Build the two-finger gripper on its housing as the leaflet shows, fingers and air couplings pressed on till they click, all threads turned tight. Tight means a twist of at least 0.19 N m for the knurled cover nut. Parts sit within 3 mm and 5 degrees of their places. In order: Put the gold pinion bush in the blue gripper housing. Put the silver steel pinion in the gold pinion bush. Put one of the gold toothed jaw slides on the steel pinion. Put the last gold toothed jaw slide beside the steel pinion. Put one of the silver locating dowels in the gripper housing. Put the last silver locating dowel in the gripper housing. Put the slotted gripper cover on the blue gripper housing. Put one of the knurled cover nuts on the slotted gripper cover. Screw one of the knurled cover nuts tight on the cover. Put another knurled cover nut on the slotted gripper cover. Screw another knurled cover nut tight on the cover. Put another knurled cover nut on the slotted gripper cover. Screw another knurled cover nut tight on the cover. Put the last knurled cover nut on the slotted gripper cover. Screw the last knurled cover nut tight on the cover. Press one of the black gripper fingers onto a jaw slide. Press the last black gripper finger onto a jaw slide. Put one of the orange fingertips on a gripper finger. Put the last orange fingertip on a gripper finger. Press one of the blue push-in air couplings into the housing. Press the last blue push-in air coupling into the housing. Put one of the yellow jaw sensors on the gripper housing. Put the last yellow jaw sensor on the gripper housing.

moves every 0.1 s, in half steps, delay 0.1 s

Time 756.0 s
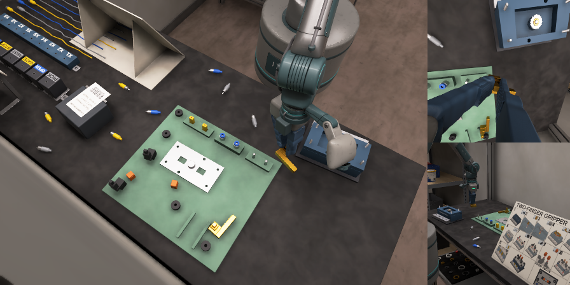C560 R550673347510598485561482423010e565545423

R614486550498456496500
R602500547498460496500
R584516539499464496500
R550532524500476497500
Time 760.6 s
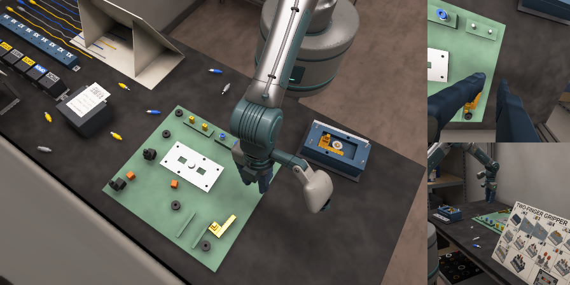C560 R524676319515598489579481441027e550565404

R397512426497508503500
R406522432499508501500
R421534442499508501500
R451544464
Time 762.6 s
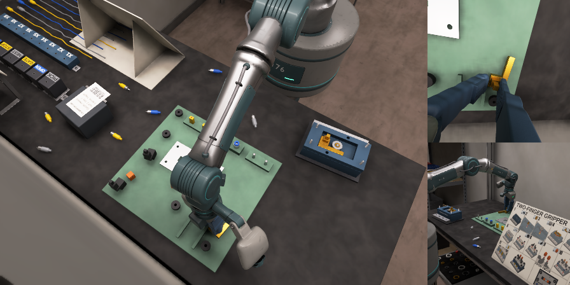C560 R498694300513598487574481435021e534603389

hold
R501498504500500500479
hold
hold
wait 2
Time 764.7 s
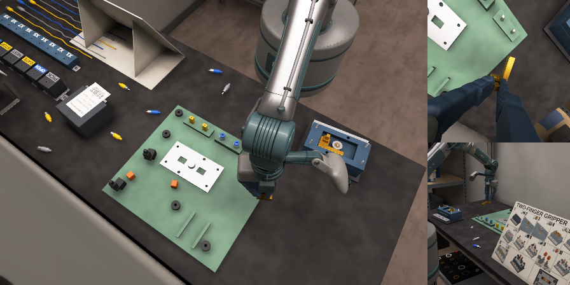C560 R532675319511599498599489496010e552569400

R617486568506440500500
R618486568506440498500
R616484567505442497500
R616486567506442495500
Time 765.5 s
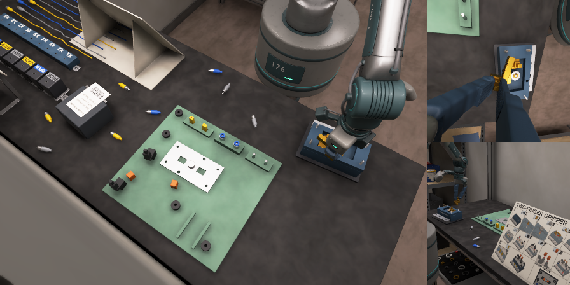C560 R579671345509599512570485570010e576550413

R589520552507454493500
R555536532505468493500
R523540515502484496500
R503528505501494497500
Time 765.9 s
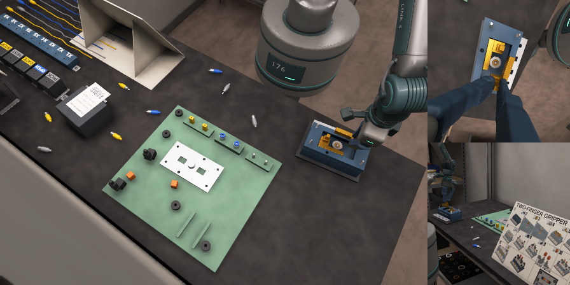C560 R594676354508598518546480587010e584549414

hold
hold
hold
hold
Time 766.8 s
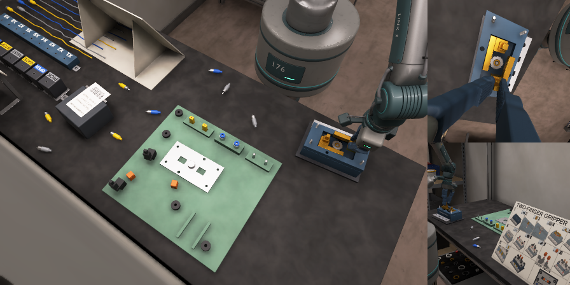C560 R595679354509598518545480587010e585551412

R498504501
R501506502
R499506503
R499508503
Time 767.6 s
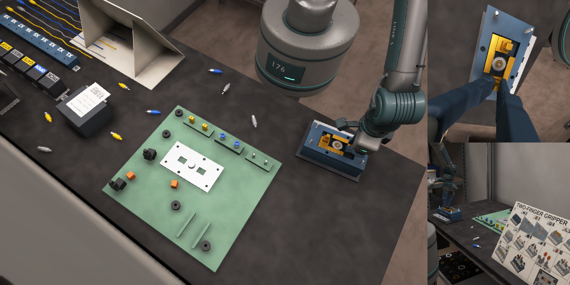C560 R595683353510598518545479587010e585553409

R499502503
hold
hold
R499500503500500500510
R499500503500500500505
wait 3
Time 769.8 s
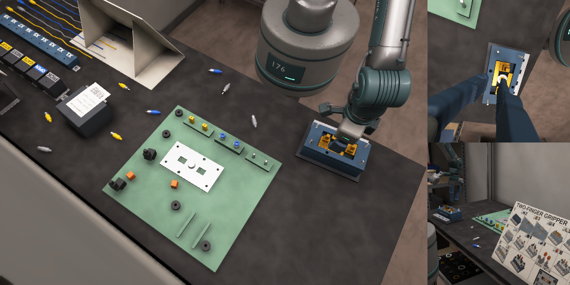C560 R577672352508599512555485582022e577547417

R379514492490520510500
R380520493492520509500
R381530493492518509500
R397542493491516508500
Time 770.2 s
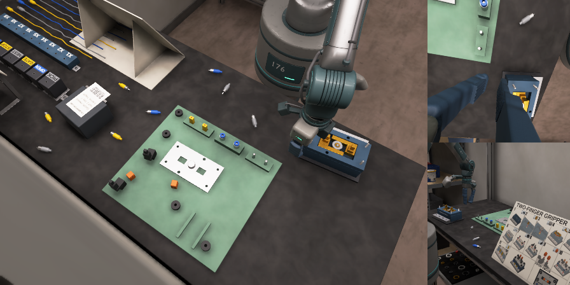C560 R553675350504600506566493575022e567549416

R419556495491516508500
R449558498493512507500
R476556502495508506500
R493538502
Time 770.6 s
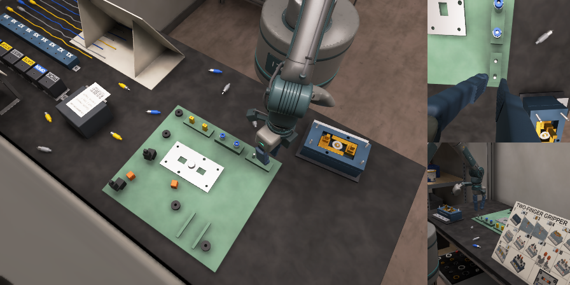C560 R536685349500600501574499567022e559554412

R500518503
hold
hold
hold
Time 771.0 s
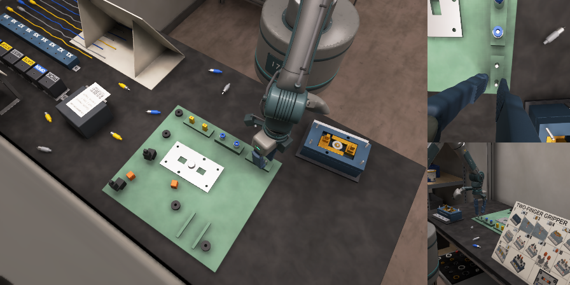C560 R535691349498600500575501566022e558556410

R504498498500500500494
R508502497
R508510497
R503518500
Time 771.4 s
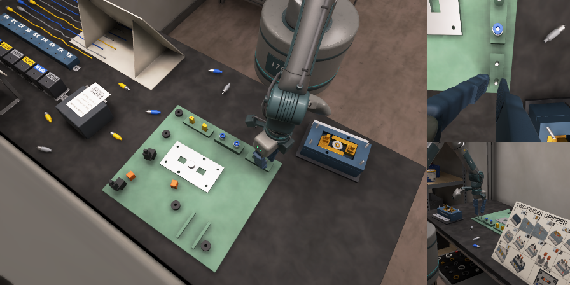C560 R536691348498600500575501566016e558557409

R500520503
R500520503
R499516501
R496512499
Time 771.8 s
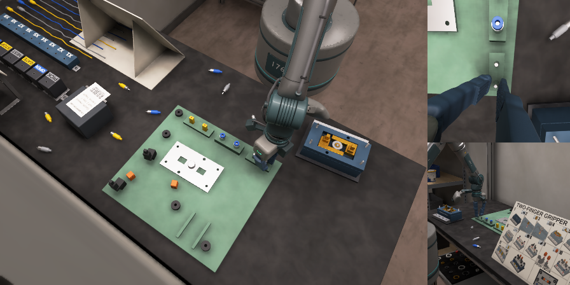C560 R536696348498600500575501566016e558559407

hold
R499500501
hold
R500498503499500499484
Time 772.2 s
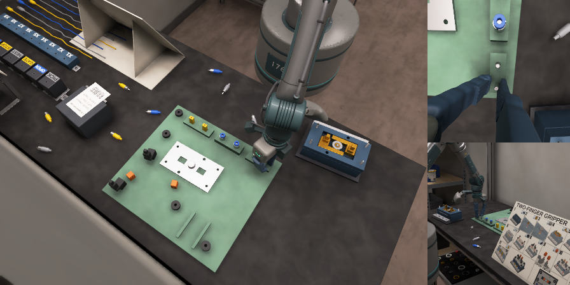C560 R535697347498600500575501566016e557560406

hold
hold
hold
hold
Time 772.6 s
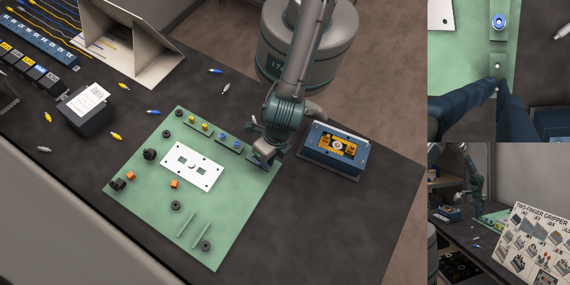C560 R535697348499600499575501566006e557560406

hold
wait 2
R500478500
R501456501
R512430505500504500500
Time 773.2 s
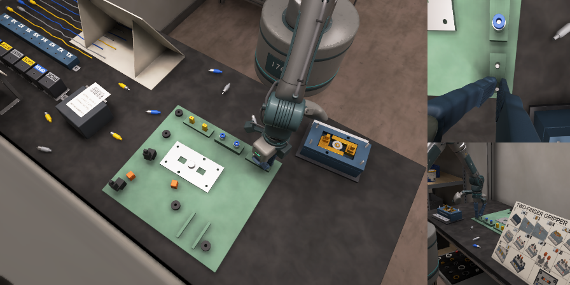C560 R536696347499600500575501566006e557560406

R529416510501510499500
R558408516501516498500
R585412523501518496500
R605420528501520496500
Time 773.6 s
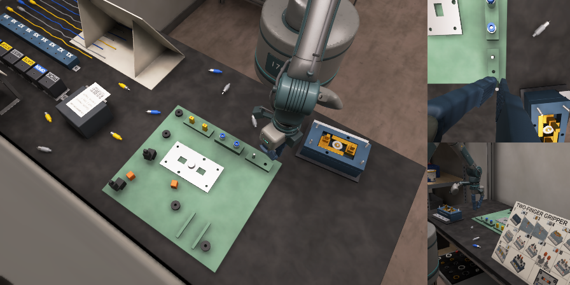C560 R541681349499600499579501561006e562551415

R612432529502520494500
R619452531503520495500
R625472534503520495500
R627500534503522495500
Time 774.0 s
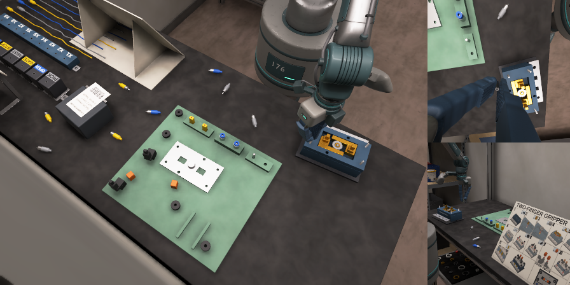C560 R563667354501600500587499549006e573542426

R624522534502522492500
R609544530501520492500
R587554524502516494500
R552558516501510496500
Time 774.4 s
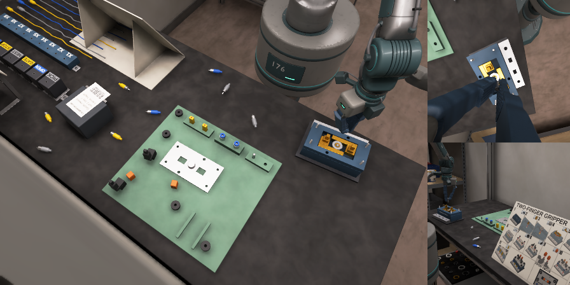C560 R588671360504600501593496535006e583541428

R520552509499506497500
R503532505
R501512504
R501500502500500500500
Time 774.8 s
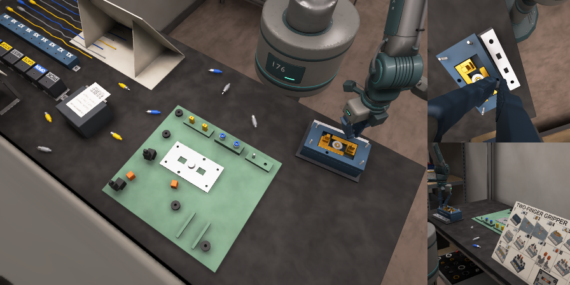C560 R595681361506600501595494530006e586544422

hold
hold
hold
hold
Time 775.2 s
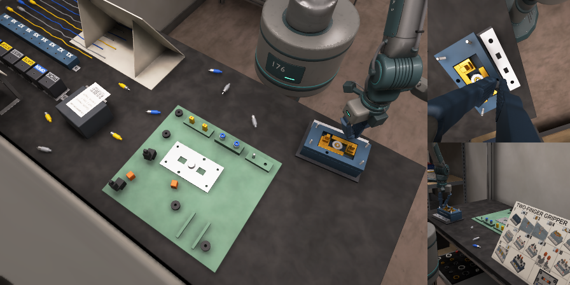C560 R595681361506600501595494530006e586544422

R497496503
hold
hold
R499498504
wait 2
R501500502
R501502502499500504500
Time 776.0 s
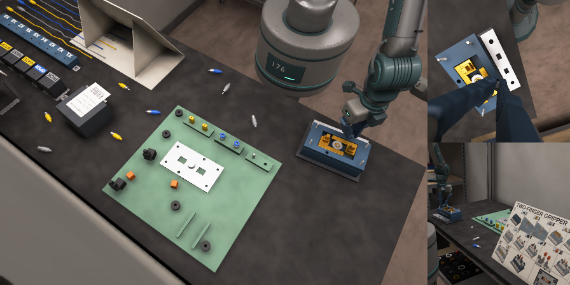C560 R595681362506600501595494530006e586544422

R501506502
R501506504
R499508504
R499506502
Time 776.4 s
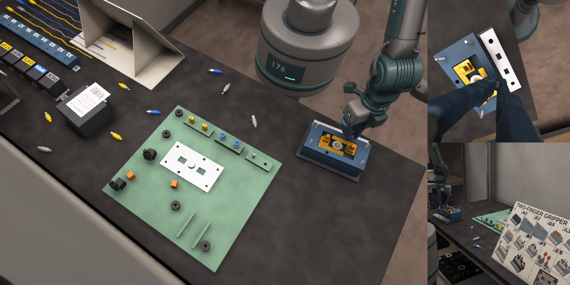C560 R595683362504600501595496530006e587545421

R499506502
R499506502
R499508504
R499508504
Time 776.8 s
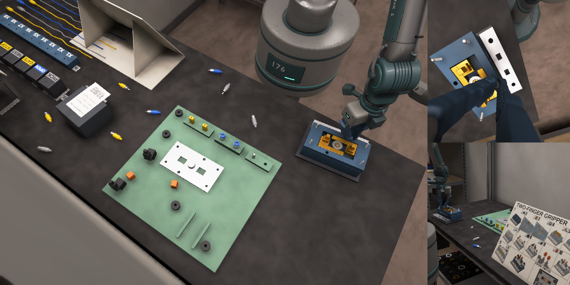C560 R595685362504600500595496530006e587545420

hold
hold
R499498502
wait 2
R499498502498500499510
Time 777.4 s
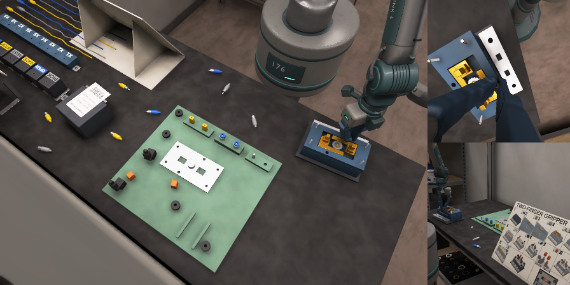C560 R595686362504600501595496530006e587546419

R499498502498500499506
hold
hold
hold
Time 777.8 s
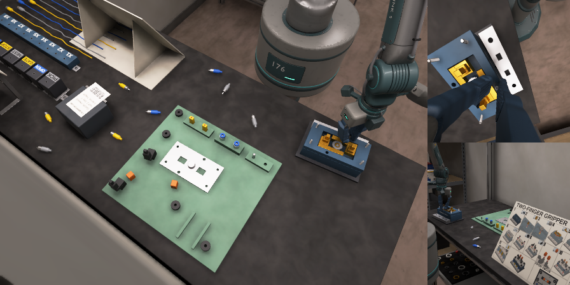C560 R595686362504600500595496530012e587546419

R501496504
R501484504
R501462504
R485444500499502502509
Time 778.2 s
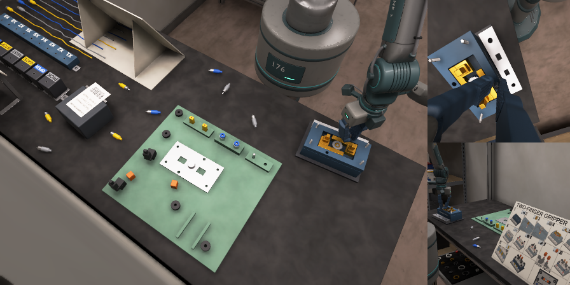C560 R595684362504600500595496530012e587546420

R459436496499506502500
R424448490501512502500
R394470487501516502500
R376490483501518502500
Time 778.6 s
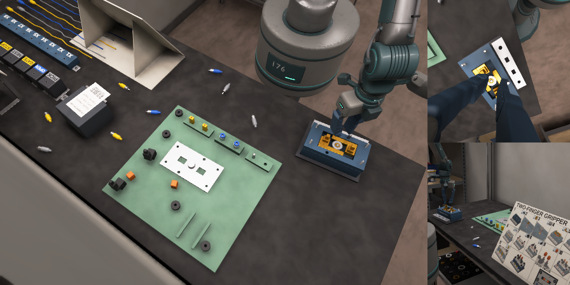C560 R585673360503600500597497525021e583541427

R371500483500518502500
R371504483499520504500
R371506484499520504500
R371514484499518506500
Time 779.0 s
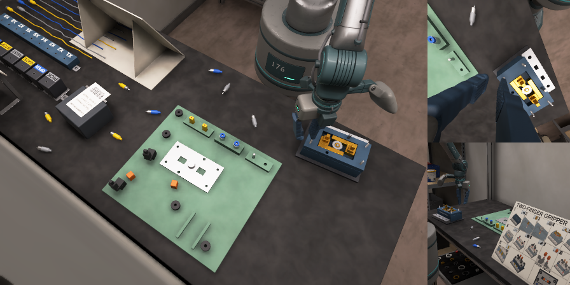C560 R559674357502600500599498512021e572543425

R371522483499518506500
R385536485500518506500
R404550487500516504500
R436558494500512504500
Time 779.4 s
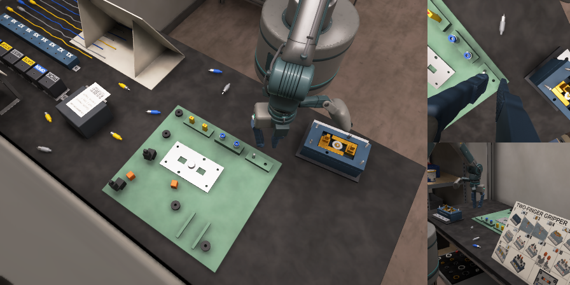C560 R534679353500600500600500499021e560548419

R468558497498508504500
R490542500
R500520502
hold
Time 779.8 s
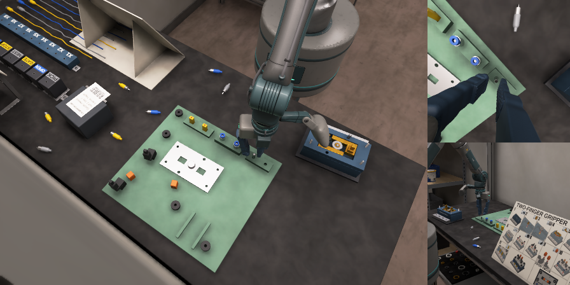C560 R528690352499600499600501494021e554555413

R500498502500500500500
R500498502
hold
R502502502500500500495
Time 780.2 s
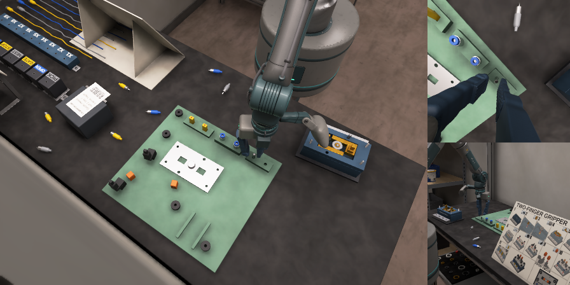C560 R528690352499600499600501494021e554555412

R500508502
R500514502
R500518502
R500520502
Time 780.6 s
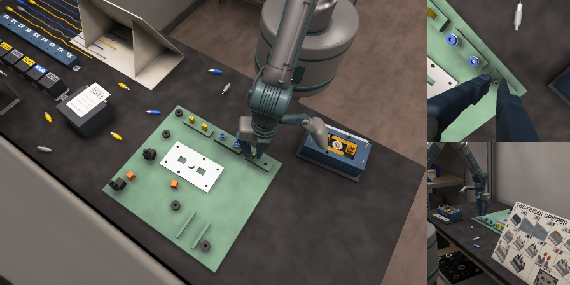C560 R528692352499600500600501494016e554556411

R500522502
R498518502
R496514502
R496508502
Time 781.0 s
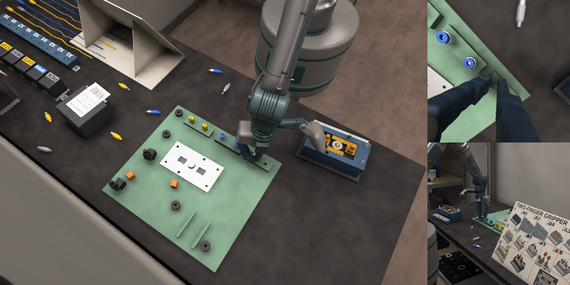C560 R528697352499600500600501494016e553559409

R498502502
hold
R500500502500500500484
hold
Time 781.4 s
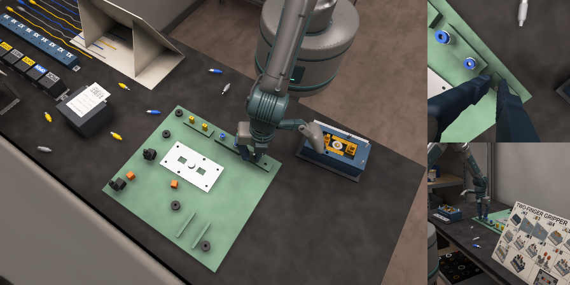C560 R527697352499600500600501494016e552559408

hold
hold
hold
hold
R500482502
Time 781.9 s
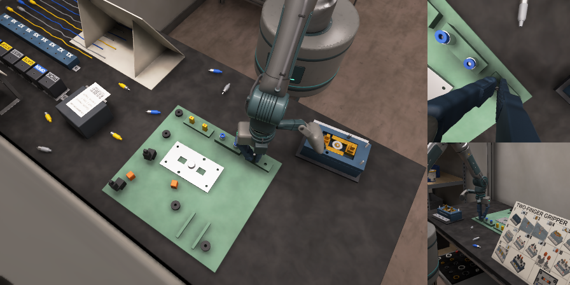C560 R527697352499600500600501494006e552560408

R502462502
R514438501
R532426502500498498500
R566430498500494496500
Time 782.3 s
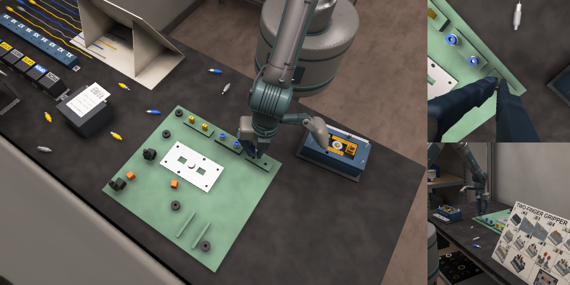C560 R529689352499600499600501494006e554556411

R598444497500492496500
R618458495502492496500
R624464496502492494500
R624468496502492494500
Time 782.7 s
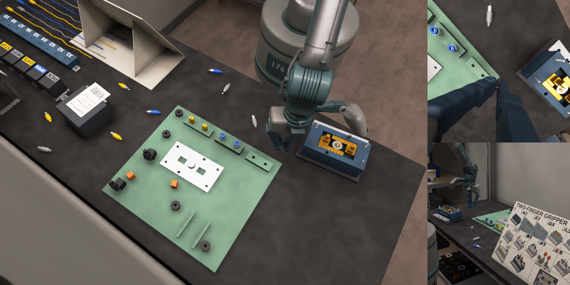C560 R549679351501600500600499499006e564549417

R622474497500494494500
R612490496500494494500
R596508499500494494500
R558528499
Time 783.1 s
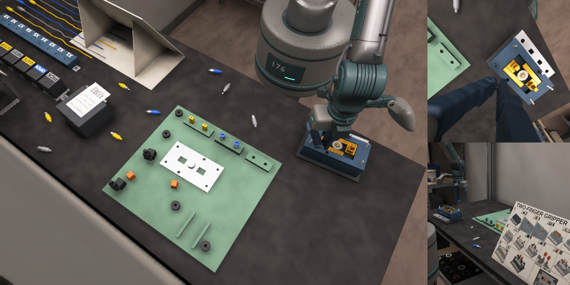C560 R573675350504600500600496504006e575546419

R524538501500498496500
R502528502
hold
R500496502498500500500
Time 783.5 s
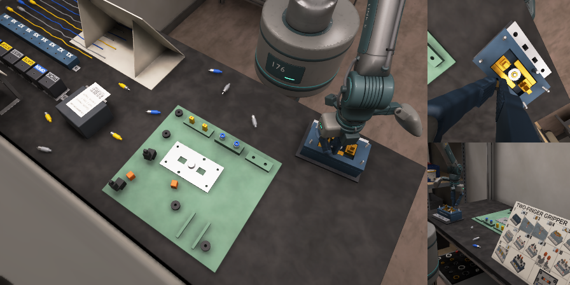C560 R578681349506600501600494505006e578549415

R500496502
hold
R498502504498500502500
R498506506496500504500
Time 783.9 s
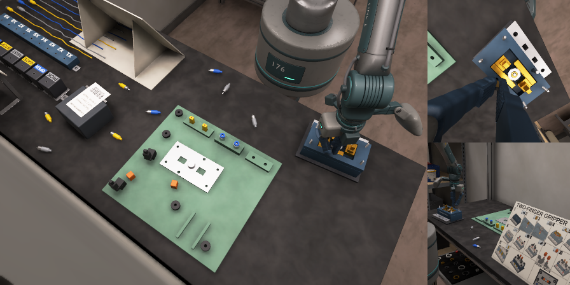C560 R578681349506600500600494506006e578548415

R500508506
R500506504498500502500
R500506502
R500506502
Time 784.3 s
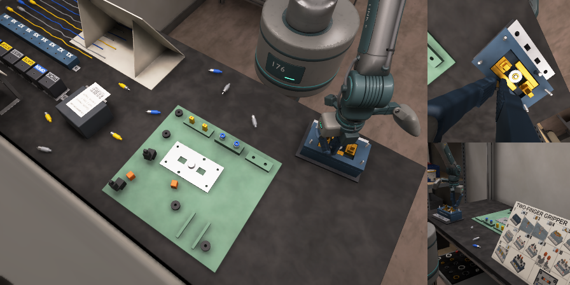C560 R578683350504600498600496506006e578549415

R500506502
R500506502
R500508502
R500508502
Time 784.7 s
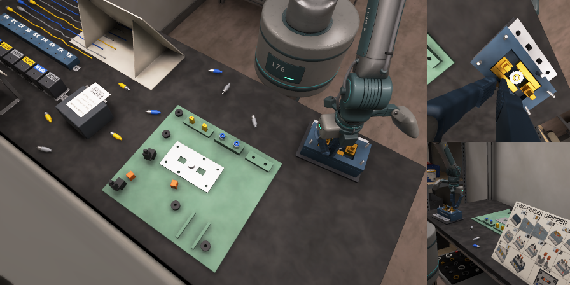C560 R578685350504600498600497506006e578549414

hold
hold
R500498502500500500510
R500498502500500500506
hold
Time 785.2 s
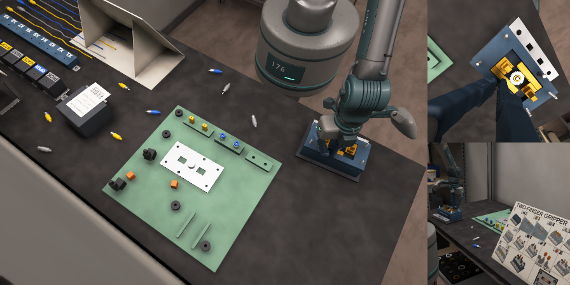C560 R578686350503600498600497506006e578550413

hold
hold
hold
R502494504
R502474504
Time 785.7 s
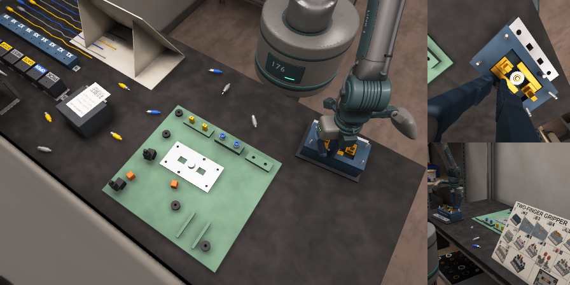C560 R578686350503600498600497506012e578550413

R496452502500504500516
R470440499498520500500
R438442498498540500500
R404466495496556500500
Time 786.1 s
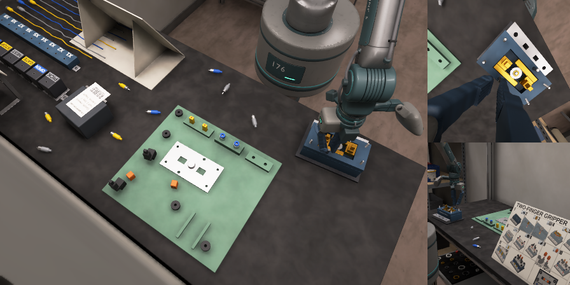C560 R574677349503600497600497497012e578547418

R381490494496566500500
R370508492496570501500
R368512492494570502500
R369514491494570501500
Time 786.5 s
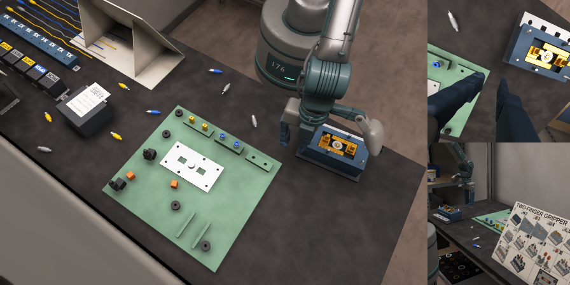C560 R551675348502600494588495452028e568546420

R369514493493570500500
R367514493493570498500
R368514492493568499500
R368514492492568497500
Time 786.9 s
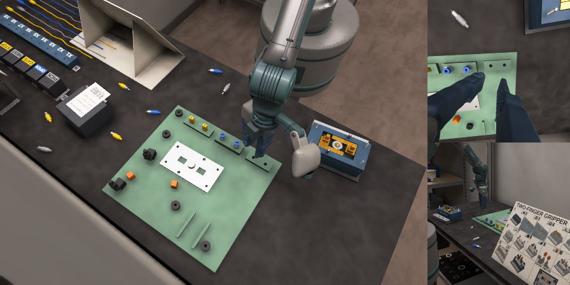C560 R524679346500599489554491416028e556550418

R368514491490568497500
R367514492491570497500
R371518492491568496500
R384528492490564495500
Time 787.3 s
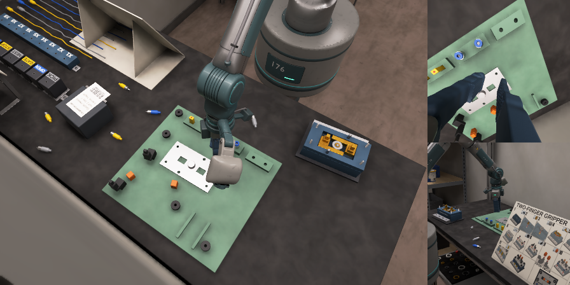C560 R497682344497599485508485401028e543557416

R404538494492556496500
R441544495494540499500
R472544497496524501500
R496528499
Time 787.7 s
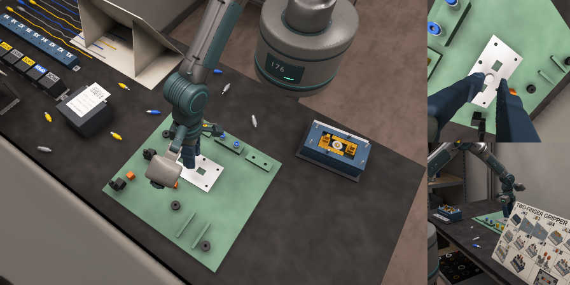C560 R480690343495598482474481405028e531566413

R501510502
hold
R503498501500500500500
hold
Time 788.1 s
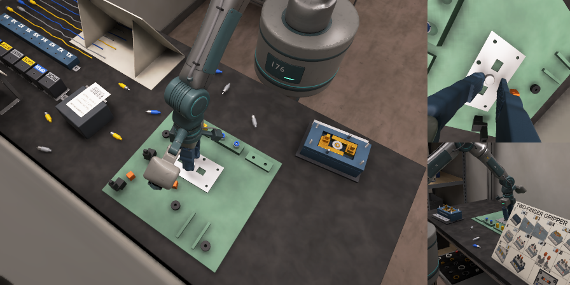C560 R479692343493598481472480406028e530568412

hold
R501504504
R500512506
R500522504
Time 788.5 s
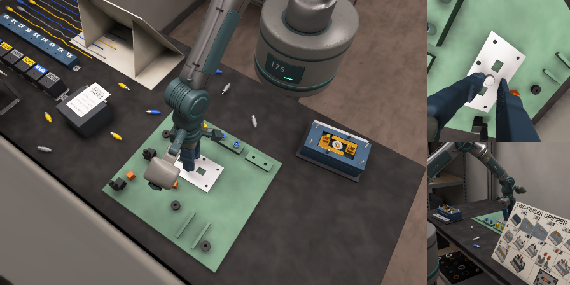C560 R479693343494598481472480406028e530569412

R501524502
R503520503501500502500
R504510505
R502502506
